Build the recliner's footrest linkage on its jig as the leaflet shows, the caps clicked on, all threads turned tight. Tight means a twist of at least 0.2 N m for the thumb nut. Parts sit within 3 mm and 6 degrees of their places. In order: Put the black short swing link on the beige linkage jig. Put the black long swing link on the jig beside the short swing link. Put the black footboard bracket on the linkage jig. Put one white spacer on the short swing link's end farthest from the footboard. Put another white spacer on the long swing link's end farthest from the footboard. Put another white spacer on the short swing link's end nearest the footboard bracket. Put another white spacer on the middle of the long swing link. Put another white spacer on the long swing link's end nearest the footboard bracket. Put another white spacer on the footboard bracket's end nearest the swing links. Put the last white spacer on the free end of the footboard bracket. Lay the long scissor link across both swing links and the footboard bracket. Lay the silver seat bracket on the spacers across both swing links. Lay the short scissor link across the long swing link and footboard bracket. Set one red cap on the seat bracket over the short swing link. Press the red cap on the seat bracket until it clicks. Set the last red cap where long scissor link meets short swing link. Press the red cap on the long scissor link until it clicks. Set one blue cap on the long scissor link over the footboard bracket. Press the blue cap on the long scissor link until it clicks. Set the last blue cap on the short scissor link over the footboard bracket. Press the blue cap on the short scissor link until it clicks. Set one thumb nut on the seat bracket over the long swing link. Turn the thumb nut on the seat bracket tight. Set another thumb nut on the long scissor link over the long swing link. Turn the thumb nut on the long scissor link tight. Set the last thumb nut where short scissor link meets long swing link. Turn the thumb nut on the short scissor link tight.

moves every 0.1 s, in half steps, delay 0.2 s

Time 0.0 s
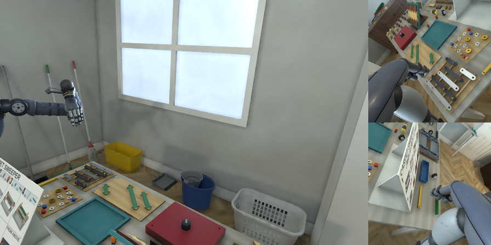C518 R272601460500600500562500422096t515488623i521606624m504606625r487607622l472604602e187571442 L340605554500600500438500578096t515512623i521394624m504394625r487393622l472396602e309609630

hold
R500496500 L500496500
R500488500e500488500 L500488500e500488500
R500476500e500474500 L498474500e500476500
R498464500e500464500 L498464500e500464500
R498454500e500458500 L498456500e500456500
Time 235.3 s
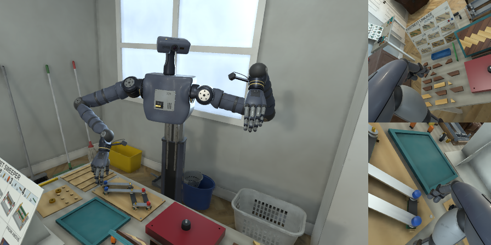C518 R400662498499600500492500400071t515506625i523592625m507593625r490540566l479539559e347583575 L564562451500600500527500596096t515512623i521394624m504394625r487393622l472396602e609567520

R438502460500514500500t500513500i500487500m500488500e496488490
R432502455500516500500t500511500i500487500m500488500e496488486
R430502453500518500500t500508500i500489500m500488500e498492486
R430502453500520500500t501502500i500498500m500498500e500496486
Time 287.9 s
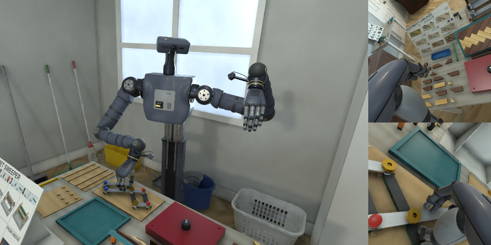C518 R434668487500600500445500417030t515524624i523569625m506569625r490540566l478539560e382621556 L564562451500600500527500596096t515512623i521394624m504394625r487393622l472396602e609567520

hold
Ri501500500
hold
R512500494
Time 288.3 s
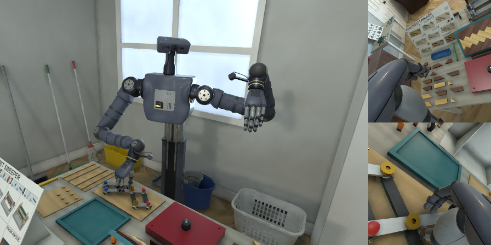C518 R434668487500600500445500417031t515524624i523569625m506570625r490540566l478539560e382621556 L564562451500600500527500596096t515512623i521394624m504394625r487393622l472396602e609567520

R530500488
R540500478
R542498468
R548498480t509503501
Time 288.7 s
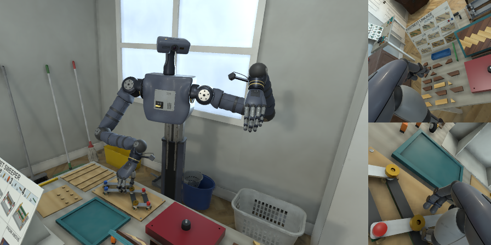C518 R440668485500600501445501417037t506518624i524569625m506570625r490540566l478539560e387622553 L564562451500600500528500596096t515512623i521394624m504394625r487393622l472396602e609567520

R558500512t511509500e540514486
R534502538t504505500
R482498544t500501500
R448498546t498500500
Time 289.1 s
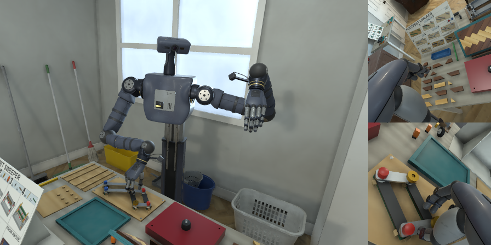C518 R449668486500600500445500417031t517524624i524569625m506570625r490540566l478539560e393625551 L565562450500600500527500596096t515512623i521394624m504394625r487393622l472396602e609567520

R438502550m499494499
R446504526m499490498
R456502478i497490499m500497499e472480494 L498498502
R484500448 L502500502
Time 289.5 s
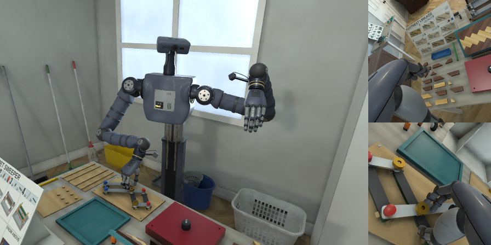C518 R436668493501600500445500417031t515524624i524571625m506569625r490540566l478539560e383622559 L564562451500600500527500596096t515512623i521394624m504394625r487393622l472396602e609567520

R520500454i500499500m500501500
R540500464i500501500
R542498466
R546498482t509505500
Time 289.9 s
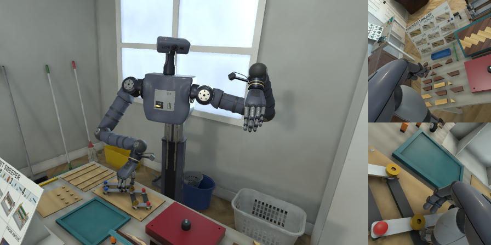C518 R439668485500600501445501417035t507519624i524569625m506569625r490540566l478539560e386622553 L564562451500600500528500596096t515512623i521394624m504394625r487393622l472396602e609567520

R554500514t509510499
R534502540t503505499e516510510 L500502496
R484500544t500501500e474498526
R448500544t498499500e448488538
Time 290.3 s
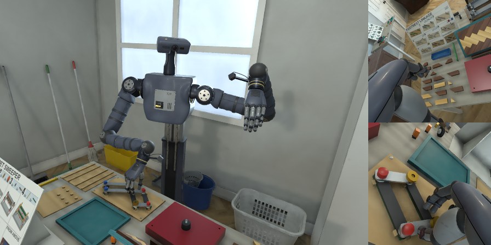C518 R449668487500600500445500417030t517525624i523570625m506570625r490540566l478539560e393625551 L565562451500600500527500596096t515512623i521394624m504394625r487393622l472396602e609567520

R438502550
R446502528t499499500m499491498
R456502480i498491499 L498498504
R482500448m500499500 L502500500
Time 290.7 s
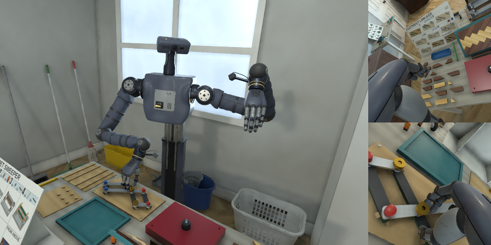C518 R436668493501600500445500417031t515524624i524571625m506569625r490540566l478539560e383622558 L564562451500600500527500596096t515512623i521394624m504394625r487393622l472396602e609567520

R520500454i500499500m500501500 L504502496
R540500464500500502500
R542500466i500501500e538506460
R546498482t509505500
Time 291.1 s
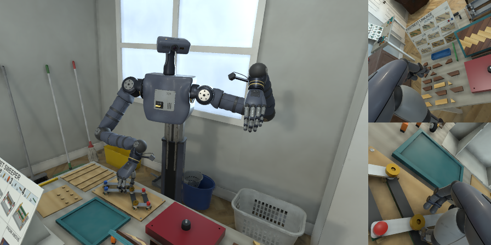C518 R439668485500600501445500417035t507519624i523569625m506570625r490540566l478539560e387622553 L564562451500600500528500596096t515512623i521394624m504394625r487393622l472396602e609567520

R554500514t510510500
R534502540t504506500
R484500544t500501500
R448500544t498499500
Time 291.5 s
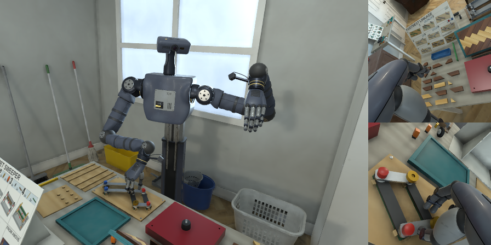C518 R448668488500600500445500417031t517525624i523570625m507572625r490540566l478539560e393625550 L565562450500600500527500596096t515512623i521394624m504394625r487393622l472396602e609567520

R436504552m498494499e440482544
R446502528m498490498
R456502478i498490499m500497500 L498498502
R484500448 L502500500
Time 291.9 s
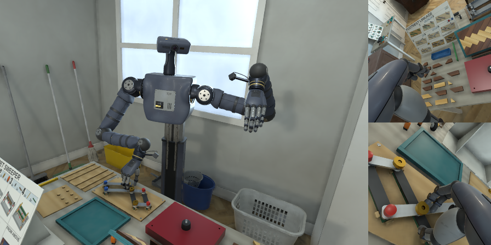C518 R436668493500600499445500417031t515524624i524571625m506569625r490540566l478539560e383622558 L564562451500600500527500596096t515512623i521394624m504394625r487393622l472396602e609567520

R520500454i500499500m500501500
R540500464m500501500 L502502498
R542498466
R546498482t509505500e538508470
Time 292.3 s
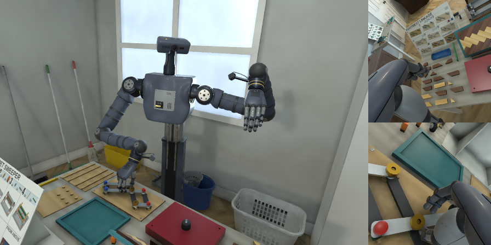C518 R440668484500600501445500417037t507517624i523569625m506570625r490540566l478539560e387622552 L564562451500600500528500596096t515512623i521394624m504394625r487393622l472396602e609567520

R554500514t509510500e536512488
R534502540t503505500e514512512
R484500544t500501500i500501500
R448500544t499499500
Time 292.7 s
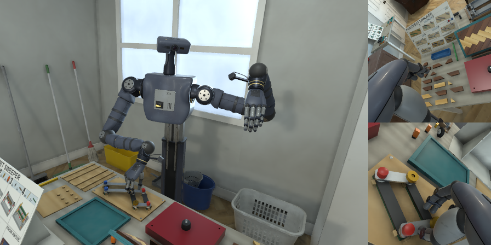C518 R448668488500600500445500417030t517525624i523569625m507572626r490540566l478539560e393624550 L565562450500600500527500596096t515512623i521394624m504394625r487393622l472396602e609567520

R438502550
R444504528t499499500m498489498
R452504482i497490499m499495499e470482500 L496498504
R470500456i499495499m500499500e486484480
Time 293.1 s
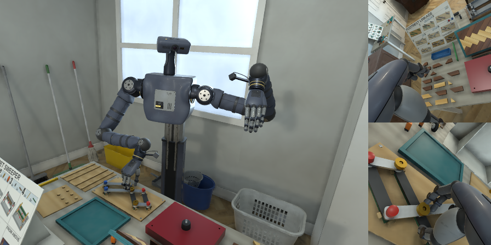C518 R437668493500600500445500417031t515524624i524571625m506569625r490540566l478539560e383622558 L564562451500600500527500596096t515512623i521394624m504394625r487393622l472396602e609567520

R488500468m500501500 L504502496
Ri501500500
Ri501501500m500501500
Rm501502500
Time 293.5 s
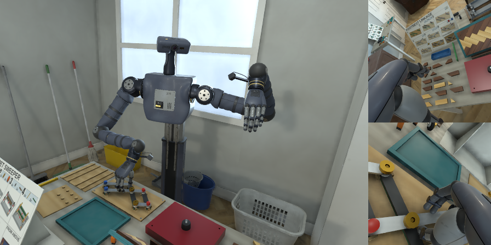C518 R434668487500600500445500417029t515524624i523568625m506568625r490540566l478539560e381620555 L565562450500600500527500596096t515512623i521394624m504394625r487393622l472396602e609567520

R498500502i500501500
hold
hold
R498500500
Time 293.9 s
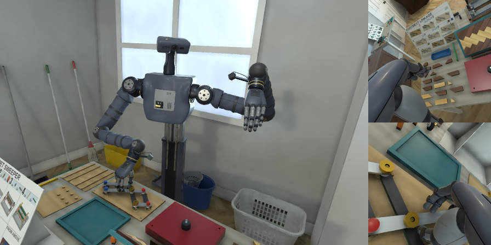C518 R434668488500600500445500417031t515524624i524569625m507570625r490540566l478539560e381620555 L564562451500600500527500596096t515512623i521394624m504394625r487393622l472396602e609567520

hold
hold
hold
R522502490
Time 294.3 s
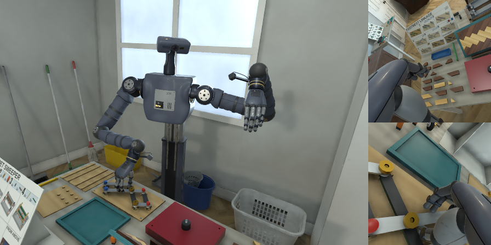C518 R434668488500600500445500417031t515524624i524569625m507570625r490540566l478539560e381620556 L564562451500600500527500596096t515512623i521394624m504394625r487393622l472396602e609567520

R544502478
R546500470m499500500
R546498468t507499501
R560498494e538512478 L502502498
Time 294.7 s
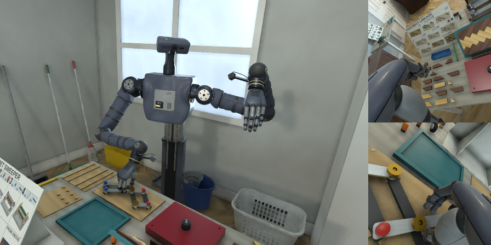C518 R439669485499600501445500417032t502522623i524569625m507570625r490540566l478539560e387622552 L564562451500600500528500596096t515512623i521394624m504394625r487393622l472396602e609567520

R558496524t517509500
R512500542t510507499
R462500544t505503499
R436502546t498500500
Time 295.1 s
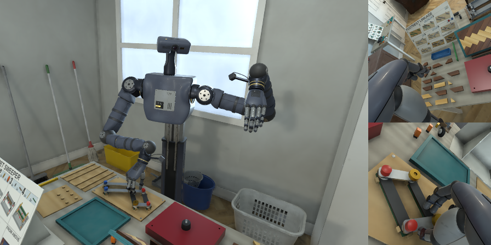C518 R448668488500600499445499416032t520525624i524570625m507575626r490540566l478539560e392624551 L565562450500600500527500596096t515512623i521394624m504394625r487393622l472396602e609567520

R436504546t495499500m498490498e442482544
R444506510m498485498e458480516 L496498504
R460504470i498493500m496478496e482486488
R494504462i499498500m496478495e512498472 L500498504
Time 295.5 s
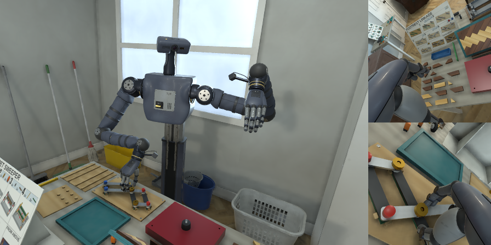C518 R436668490500600499446499416035t515525624i524570625m509579628r490540566l478539560e382621557 L564562451500600500527500596096t515512623i521394624m504394625r487393622l472396602e609567520

R528502472m497485495
R536500494i500501500 L502500500
R530498512500498498500t505500501
R516500514500488498500t506503501m500498499
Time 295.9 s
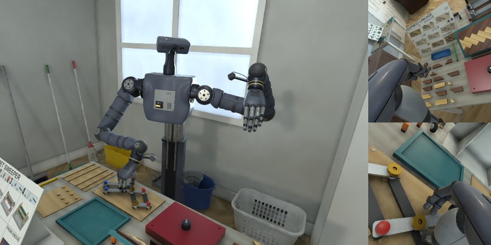C518 R439669486500600500445500417030t510522624i523569625m505564624r490540566l478539560e386622553 L564562451500600500528500596096t515512623i521394624m504394625r487393622l472396602e609567520

R502500506500476500500m501507502
R500500504500468500500t500501500m501508503
R500500502500468500500t499500500m501508503
R500500500500468500500e466478500
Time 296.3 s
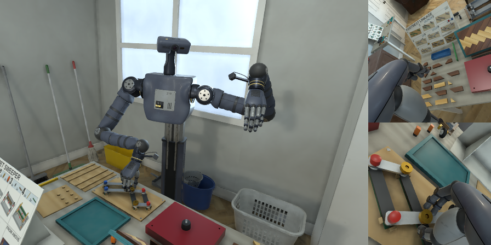C518 R441669488500600500462500408029t516524625i523570625m506567624r490540566l478539560e382620554 L564562451500600500527500596096t515512623i521394624m504394625r487393622l472396602e609567520

R500500500500464500500
R498502500500442500500
R498502500500418498500m500499500e430438497
R496498500500408498500
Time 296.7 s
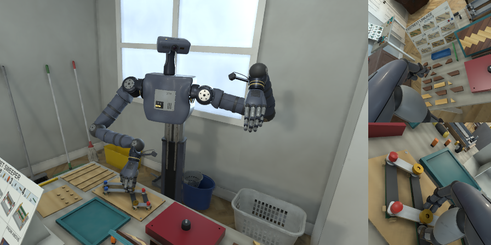C518 R442669488499600500490500400031t515524625i523570625m506571626r490540566l478539560e374614554 L565562451500600500527500596096t515512623i521394624m504394625r487393622l472396602e609567520

R496498500500412498500
R498498498500446498500
R498498498500482498500
hold
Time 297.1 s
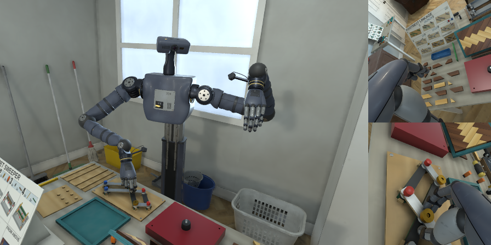C518 R441669488500600500546500411031t515524625i523570625m506570626r490540566l478539560e363601551 L564562451500600500527500596096t515512623i521394624m504394625r487393622l472396602e609567520

R500500500500500500500t500506500i500496500m500495500
R500500500i500495500m500494500
Rt500506500i500495500m500494500
Rt500505499i500500499m500499499
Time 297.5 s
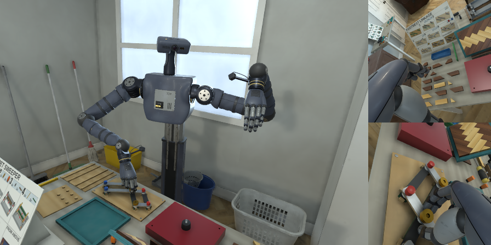C518 R441669488500600500547500412024t515528625i524568626m506567626r490540566l478539560e362600551 L564562451500600500527500596096t515512623i521394624m504394625r487393622l472396602e609567520

Rt500507498i500495499m500495498
Rt502520493i499488497m499489495r500501498l501501498
Rt504531487i498481495m499483493r500500497
Rt504534484i497479493m499482492l501500497
R500500502500502500500t505534484i497479492r500500497l501500497
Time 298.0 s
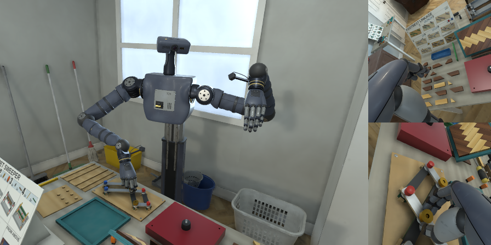C518 R441669488500600500547499412018t514532624i524567626m506563625r490540564l479540558e362600551 L564562451500600500527500596096t515512623i521394624m504394625r487393622l472396602e609567520

R502500504500514500500i497479492r500500497
R504500504500528500500r500500497l500500498e514520506
R506500504500534500500i497479492r500500497l500500498
R504498504502536500500
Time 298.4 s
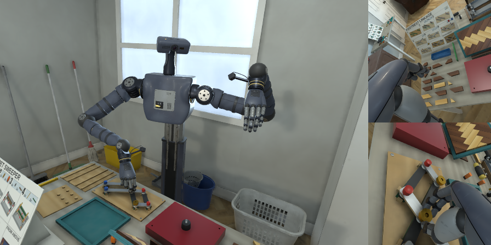C518 R441669488500600499538499407014t512534623i524566625m505561624r490540561l479539555e364603552 L564562451500600500527500596096t515512623i521394624m504394625r487393622l472396602e609567520

R504498504502536500500t510531485r500501497l500501498
R504500504500538500500
R502500502500538500500t514531486m500484493l500501498
R502498502500538500500
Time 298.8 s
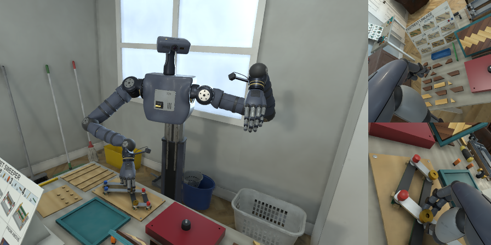C518 R441669488500600499508499400013t506535622i525564625m505563625r490541557l478540552e369609554 L564562451500600500527500596096t515512623i521394624m504394625r487393622l472396602e609567520

R502500502502538500500t518531486m500483492r500501499l500501499
R502500502502538500500t520531486m499482492l500501499
R502500504502538500500e534524494
R506500504502538500500t522530485m498481491r500502499
